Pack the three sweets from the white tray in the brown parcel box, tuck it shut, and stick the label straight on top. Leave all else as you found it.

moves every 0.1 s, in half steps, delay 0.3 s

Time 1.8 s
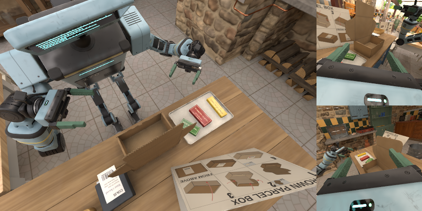C561 R442601305600507503504490401110e369672293 L524639363456507411411508545110e511679464

hold
R500496500e492494497 L500496500
R499484501e479478493 L500484500e501486501
R499470501e469462491 L500470500e501472501
R499458501499500499500e469448491 L499458501e501460501
R500450500e473440490 L499450501499500499500e507456502
R500450500e480442491 L500450500e507456502
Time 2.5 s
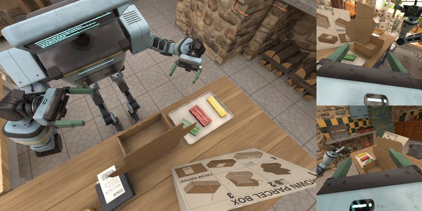C561 R442598305600507503504490401110e367669292 L524637363456507411411508545110e511678464

R499454501e485448496 L501454499e506458500
R499458501e484452498 L500458500e503460500
R500460500e486454500 L500458500e500460500
R500460500e486454503 L500460500e500460500
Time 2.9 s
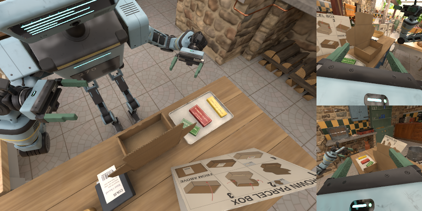C561 R441587306600507503504489401110e361657290 L524626363456507411411509545110e513669465

R500460500e486454503 L500462500e500460500
R500460500e486454503 L500460500e500460500
R500462500e484454504 L500460500e500460500
R500462500e483454505 L500460500e499458501
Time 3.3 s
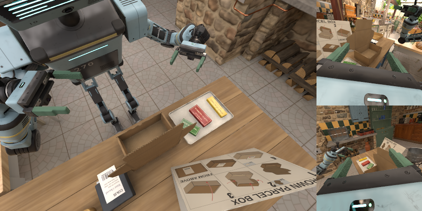C561 R441578306600507503504489401110e358646290 L524617363456507411411509545110e513660465

R501464499e480454508 L500464500e497458503
R501472499e476462512 L500474500e493462504
R500486497e476474515 L501486499501500501500e491472503
R500500497501500501500e483490508 L501498499e496486501
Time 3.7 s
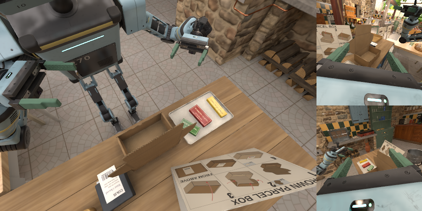C561 R441569306600507503504489401110e355636290 L524608363456507411411509545110e513651465

R501504499
L500500500
hold
hold
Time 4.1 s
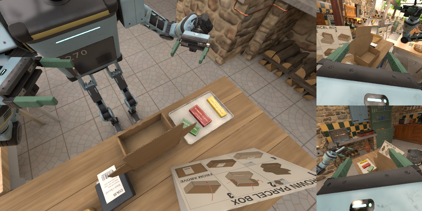C561 R442567305600508503504490401110e350630293 L524606363456507411411508545110e512645465

L503502492504496501476
L507508482508492500500
L515518469516488502500
L520526458523482503500
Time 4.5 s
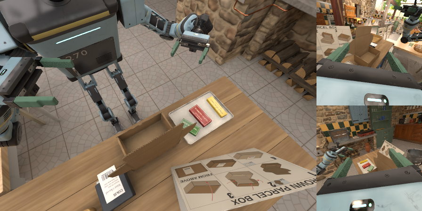C561 R442567305600507503504490401110e350630293 L524606363456507410411508544109e512645465

L523532449525480503500
L523532447525478503500
L526532447528476503500
L525534448528478503500
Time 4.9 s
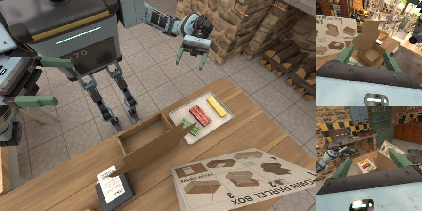C561 R442567305600507503504490401110e350630293 L528610355466519408406500535086e516640466

L525534448527478505500
L525534448527476505500
L526534452527476502500
L526538458527476502500
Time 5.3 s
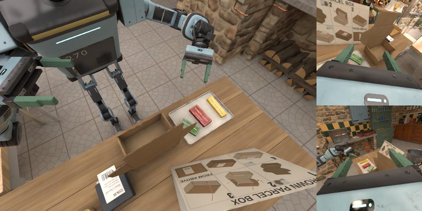C561 R442567305600507503504490401110e350630293 L533618343480537409402492519086e527627464

L526544466524474502500
L527552476523472500500
L530556482521472499500
L531558486520472500500
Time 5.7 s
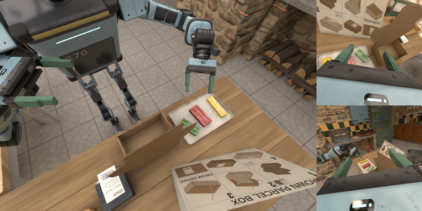C561 R442567305600507503504490401110e350630293 L539626334495555416401488498086e534622453

L530558488520472500500
L527558488521472499500
L528558489521470499500
L528556489520472500500
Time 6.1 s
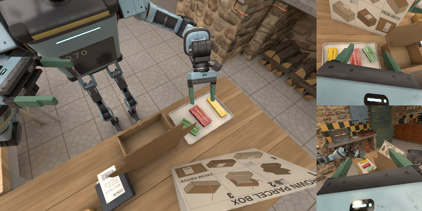C561 R442567305600507503504490401110e350630293 L546639330511567427404489475086e534626444

L526556489520472500500
L524552490518474499500
L518538493514480500500
L513522496508488500500
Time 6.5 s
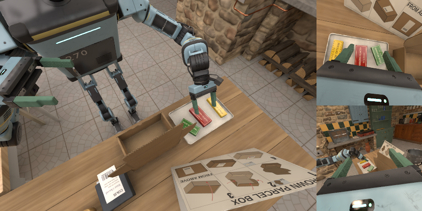C561 R442567305600507503504490401110e350630293 L553652327526578442411495454086e533631434

L506512500504494499500
hold
L500500500
hold
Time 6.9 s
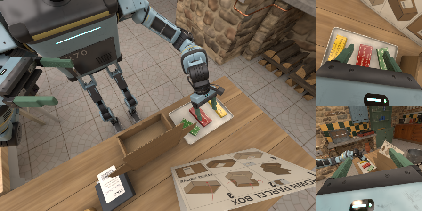C561 R442567305600507503504490401110e350630293 L556659326532582453418499443086e531634426

L500502500500500500492
L500510500
L503520500
L506540503500502500500
L507556504
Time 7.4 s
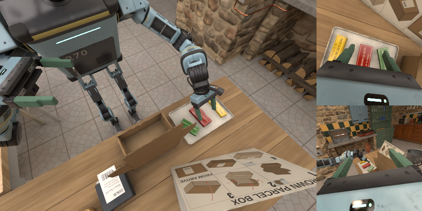C561 R442567305600507503504490401110e350630293 L556660326533582454418500442082e531634425

L507558504
L506552503
L501546501500500500500
L500538500
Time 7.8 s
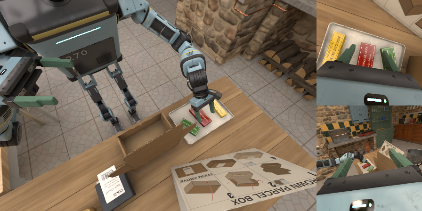C561 R442567305600507503504490401110e350630293 L558670327533582454418500443078e529636427

L500526500
L500516500
hold
hold
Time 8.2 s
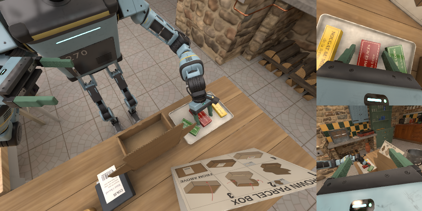C561 R442567305600507503504490401110e350630293 L558678327532582454418500443078e527639428

L500502500500500500468
hold
hold
hold
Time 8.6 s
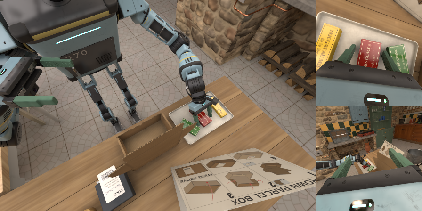C561 R442567305600507503504490401110e350630293 L558680327533582454418500443078e526640428

hold
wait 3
L501488501
L499474501
L492450497
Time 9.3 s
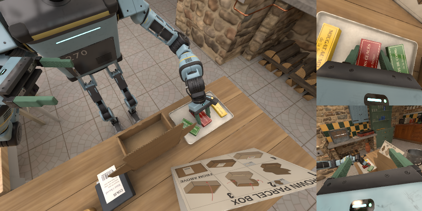C561 R442567305600507503504490401110e350630293 L558680327533582453418500443055e526640428

L479436493499500501500
L454438484497502503500
L428450478497502506500
L414454475496502507500
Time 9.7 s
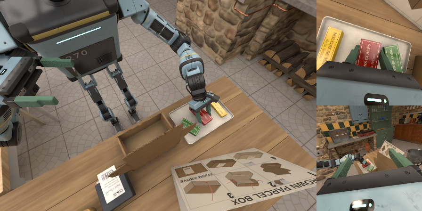C561 R442567305600507503504490401110e350630293 L557673327533582453418500443055e528638428

L407456470494502506500
L407464468493502504500
L407468462493500504500
L409474455494500506500
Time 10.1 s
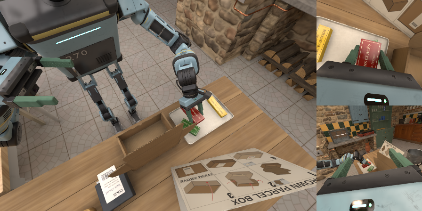C561 R442567305600507503504490401110e350630293 L541662322529582450417495444055e527638424

L409482446494502506500
L412490441497504506500
L410494439498504507500e466500427
L412492438497504506500e476486432
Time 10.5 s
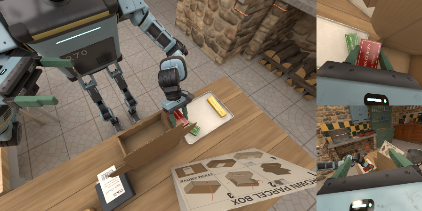C561 R442567305600507503504490401110e350630293 L520656313525580446417489445055e522642413

L412492438497504506500e481472432
L410492439498504507500e476474432
L410494439497504508500e473472432
L415494441498504507500e468472436
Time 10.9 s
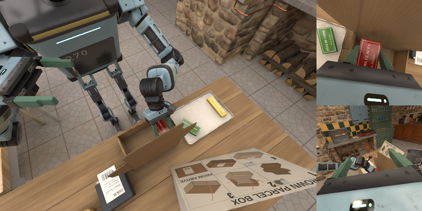C561 R442567305600507503504490401110e350630293 L501654299521580444416485447055e515641397

L423492447497504506500e471466442
L443494461e478474457
L465496475499502504500e481488474
L483498488e489496489
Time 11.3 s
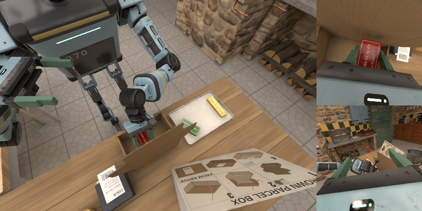C561 R442567305600507503504490401110e350630293 L484653287516581443416480449055e509635382

hold
hold
hold
L501510501500498500500
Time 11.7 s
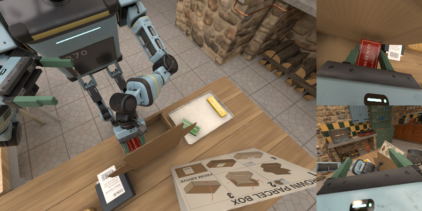C561 R442567305600507503504490401110e350630293 L475652281513580442416478451055e505631375

L503524500
L506546500499498499500e508504509
L506564500499498499500e511504511
L504574501500498500500
L500574500
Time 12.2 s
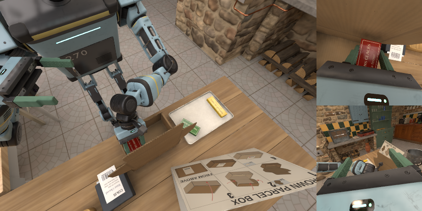C561 R442567305600507503504490401110e350630293 L475655281513580442416477450055e505633376

L499560499
L499546501
L499530501
L500516500500500500510
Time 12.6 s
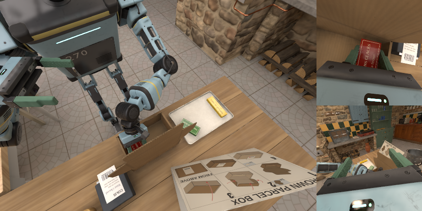C561 R442567305600507503504490401110e350630293 L476670281514580442417478449055e505636379

L500506500
hold
hold
hold
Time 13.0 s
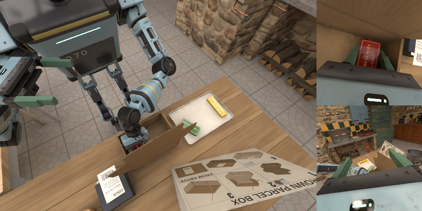C561 R442567305600507503504490401110e350630293 L476678281514580442417478449056e503638380

hold
L500486500
L500468500
L501440499
L504420501
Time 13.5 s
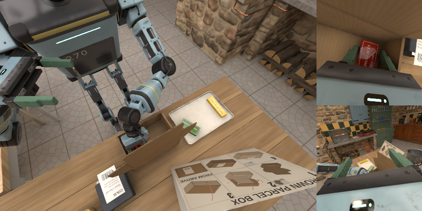C561 R442567305600507503504490401110e350630293 L476678281514580442417478449065e503639380

L511418509503500500500
L524432522504498499509
L546460539509494497500
L567484555513492493500
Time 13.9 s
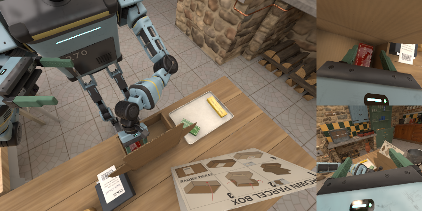C561 R442567305600507503504490401110e350630293 L477664281514580442417478449065e505635378

L575500563514490492500
L578504566516490493500
L580504568514490495500
L581504569516490493500e547484552
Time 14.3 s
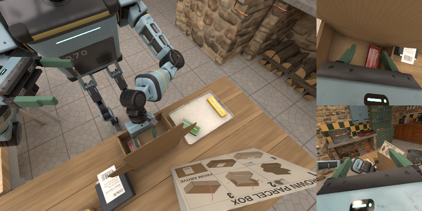C561 R442567305600507503504490401110e350630293 L488656291520584449419485444074e513630382

L578506569516490493500
L578504569514490492500
L578506569513490493500
L578508563511488495500
